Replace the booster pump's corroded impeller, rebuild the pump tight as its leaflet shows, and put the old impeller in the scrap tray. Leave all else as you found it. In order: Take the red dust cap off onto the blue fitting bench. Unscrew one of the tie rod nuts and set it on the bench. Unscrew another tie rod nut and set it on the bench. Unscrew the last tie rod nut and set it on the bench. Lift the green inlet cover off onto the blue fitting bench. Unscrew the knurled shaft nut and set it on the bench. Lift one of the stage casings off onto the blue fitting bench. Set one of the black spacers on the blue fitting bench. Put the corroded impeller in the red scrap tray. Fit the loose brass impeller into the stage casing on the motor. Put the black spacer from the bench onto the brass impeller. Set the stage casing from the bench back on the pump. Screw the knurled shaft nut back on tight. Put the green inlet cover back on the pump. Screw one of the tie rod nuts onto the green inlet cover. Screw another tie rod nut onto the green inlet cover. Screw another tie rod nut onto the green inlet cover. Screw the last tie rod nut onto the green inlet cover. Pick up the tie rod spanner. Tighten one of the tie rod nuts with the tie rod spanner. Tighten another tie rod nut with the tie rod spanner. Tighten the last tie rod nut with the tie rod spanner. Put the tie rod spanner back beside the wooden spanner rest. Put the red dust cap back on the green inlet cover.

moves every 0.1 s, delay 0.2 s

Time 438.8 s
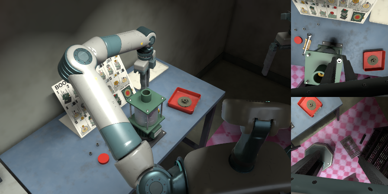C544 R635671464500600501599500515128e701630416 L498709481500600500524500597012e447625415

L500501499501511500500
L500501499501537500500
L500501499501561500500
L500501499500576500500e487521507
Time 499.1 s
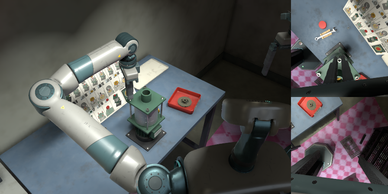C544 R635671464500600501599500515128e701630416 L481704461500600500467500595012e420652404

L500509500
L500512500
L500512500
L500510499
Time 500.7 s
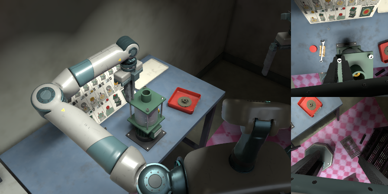C544 R635671464500600501599500515128e701630416 L481708462500600500577500564012e419659406

L500502500501585500500e500511504
L501502500500585500500
L501502500501585500500
L501502500500585500500
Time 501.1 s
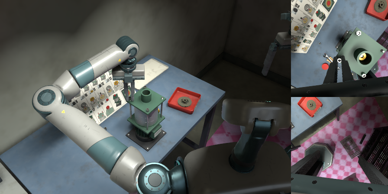C544 R635671464500600501599500515128e701630416 L481708462500600500596500472012e419662407

L501502499501585500500e501509504
L501502499501585501500
L501502499501585500500
L501502499500585500500
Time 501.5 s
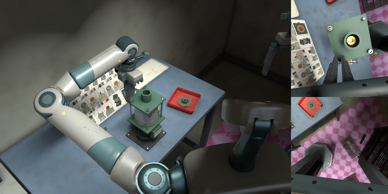C544 R635671464500600501599500515128e701630416 L481708462500600500540500408012e419665409

L501502499500585501500
L501502499500585501500e502510505
L501502499500585501500
L501502499500585500500
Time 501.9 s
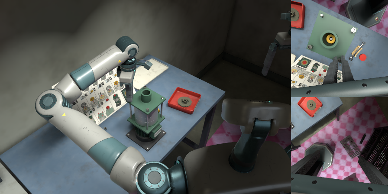C544 R635671464500600501599500515128e701630416 L481708462500600500466500406012e420669410

L501502499500585500500
L501502499500585500500e502508504
L501501499500585501500
L501501499500584501500
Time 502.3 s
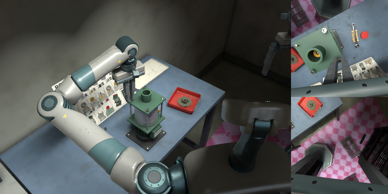C544 R635671464500600501599500515128e701630416 L481708462500600500406500466012e420672411

L501501499500582501500
L501501499500567500500e500503501
L501501499500548500500e499494498
L500501499500528500500
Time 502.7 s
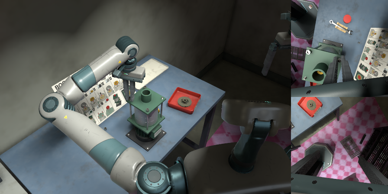C544 R635671464500600501599500515128e701630416 L481708462500600500412500547012e421674412

hold
hold
hold
hold
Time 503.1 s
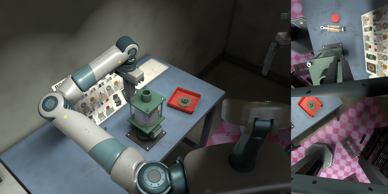C544 R635671464500600501599500515128e701630416 L481708462500600500425500566012e420672411

hold
L501501499500500500510
L501501499501500500509
hold
L500501499
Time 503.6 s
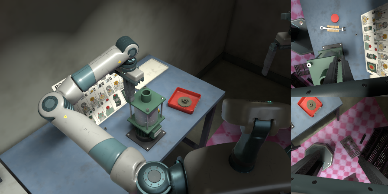C544 R635671464500600501599500515128e701630416 L481709462500600500426500567021e420672411

L500500499500496500500e499495498
L500500499500476500500e498474491
L500500499500451500500e498450482
L500500499500432500500e498445479
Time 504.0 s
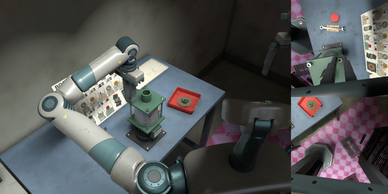C544 R635671464500600501599500515128e701630416 L481709462500600501423500563021e420671411

L499500499500422499500
L499500499500419499500e500472488
L499501499500418499500
L500501499500417499500e501484494
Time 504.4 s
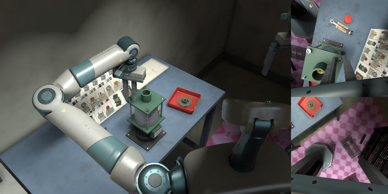C544 R635671464500600501599500515128e701630416 L481709462500600500400500495021e420657406

L500500499501417499500
L500500499501417500500
L500501499500418500500e502486495
L500501499500418499500
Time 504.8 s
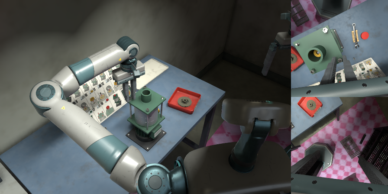C544 R635671464500600501599500515128e701630416 L481709462500600500438500421021e420653404

L500501499500418499500
L500500499501418499500e503485494
L500500499500418500500
L500500499500419500500
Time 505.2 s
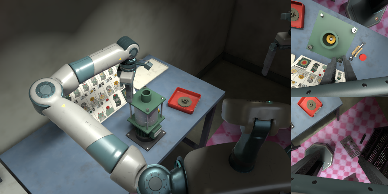C544 R635671464500600501599500515128e701630416 L481709462500600500508500400021e421649403

L500500499500420499500
L500501499500422499500
L500500499501421500500
L500500499500420500500
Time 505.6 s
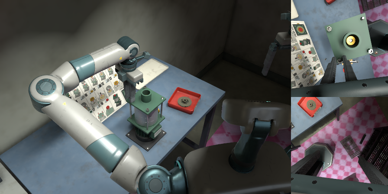C544 R635671464500600501599500515128e701630416 L481709462500600500585500448021e422645401

L500500499500419500500e504485496
L500500499500418500500
L500501499500418500500
L500501498500418500500e506482494
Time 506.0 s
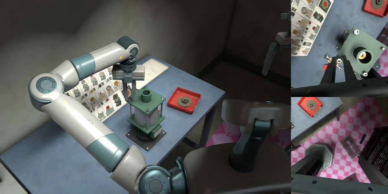C544 R635671464500600501599500515128e701630416 L481709462500600500596500528021e423641400

L500501499501424500500
L500500499501432500479
L500500499500450500500
hold
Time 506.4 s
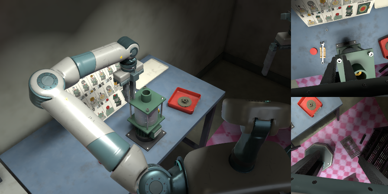C544 R635671464500600501599500515128e701630416 L481709462500600500546500589016e424636399

L500500499500486500500
L500500499500496500500
L500500499500518500500
L500500499500544500500e497508502
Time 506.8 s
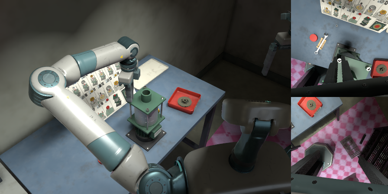C544 R635671464500600501599500515128e701630416 L481709462500600500521500598012e425635398

L500500499500566500500
L500500499500577500500
L500500500500581500500e494516505
L500500500501582500500
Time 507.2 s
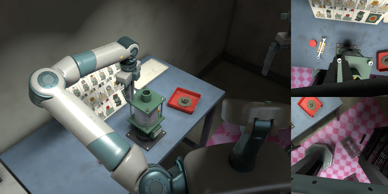C544 R635671464500600501599500515128e701630416 L481709461500600500560500580012e424638399

L501500500501582500500
L501500500501582500500e495515505
L501500500500582500500
L501500500500582500500
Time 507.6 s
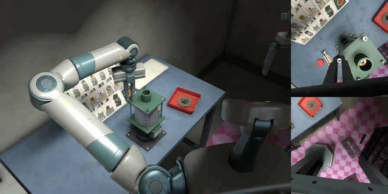C544 R635671464500600501599500515128e701630416 L481709461500600500600500508012e422643401

L501500500500582500500e497514505
L501500500501583500500
L501500500501583500500
L501500500501583500500e498512504
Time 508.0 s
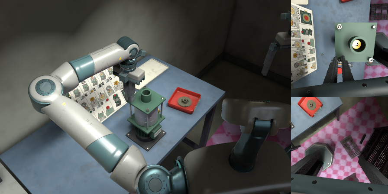C544 R635671464500600501599500515128e701630416 L481709461500600500564500423012e421648402

L501500499500582500500
L501500499500582500500
L501500499500582500500e498512504
L501500499500583500500
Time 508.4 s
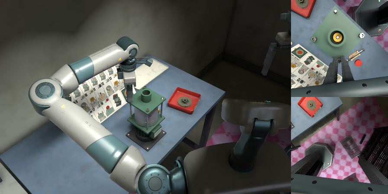C544 R635671464500600501599500515128e701630416 L481709462500600500494500400012e420652404

L501500499500583500500
L501500499501583500500e499511504
L501500499500582500500
L501500499501582500500
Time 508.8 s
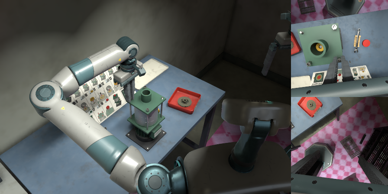C544 R635671464500600501599500515128e701630416 L481709462500600500415500448012e420656405

L501500499500582500500e500511505
L501500499500577500500
L501500499500568501500
L501500499501550501500
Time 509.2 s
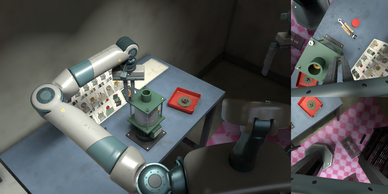C544 R635671464500600501599500515128e701630416 L481709462500600500402500519012e419659406

hold
hold
L500500499500505500500
hold
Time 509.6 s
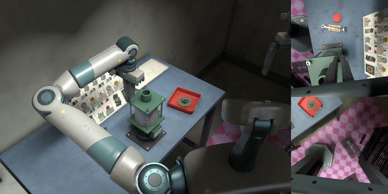C544 R635671464500600501599500515128e701630416 L481709462500600500424500565012e419661407

hold
hold
L500500499500500500510
L500500499500500500509
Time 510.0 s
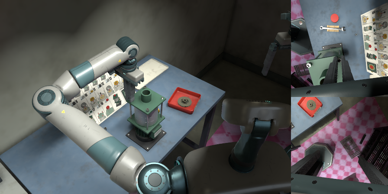C544 R635671464500600501599500515128e701630416 L481709462500600500426500567012e419662407

hold
hold
L500501499500498500500
L500501499500481500500e500494498
L501501499500458500500e501489497
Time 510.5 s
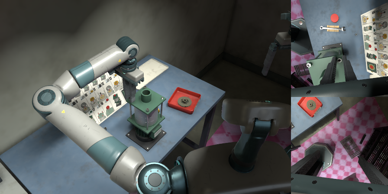C544 R635671464500600501599500515128e701630416 L481709462500600500425500566021e419661407

L501500499500437500500e501477492
L500500499500425500500
L500500499501420500500e501478491
L500500499501418499500
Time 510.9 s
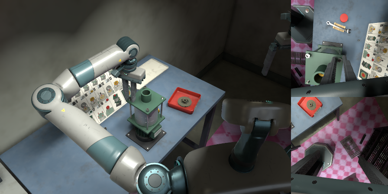C544 R635671464500600501599500515128e701630416 L481709462500600500402500522021e420657406

L500501499501418499500e501484493
L500500499500418499500
L500500499500418499500
L500501499500418499500e503485495
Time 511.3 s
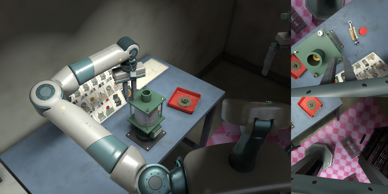C544 R635671464500600501599500515128e701630416 L481709462500600500426500433021e420652404

L500501499500417499500
L500500499500417499500
L500500499500418499500
L500500499500420500500
